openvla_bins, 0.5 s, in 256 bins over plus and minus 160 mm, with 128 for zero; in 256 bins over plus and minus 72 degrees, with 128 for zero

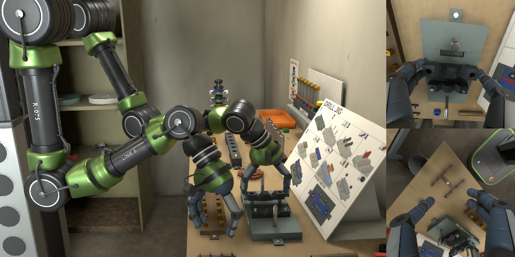R 48 212 782, 5 96 29, -79 -14 60, 62, tips 0 -40 146, 12 39 147, -12 39 147. L 206 182 1009, 5 97 23, 100 -4 -1, 97, tips 0 57 146, 12 -56 147, -12 -56 147. Base. Camera 531, -4 -96 -29

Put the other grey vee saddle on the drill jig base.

128 128 128 128 128 128 126 128 128 128 128 128 128 128 128 128 128 127 128 130 128 128 165 128 128 128 128 128 128 128 128 128 128 128 128
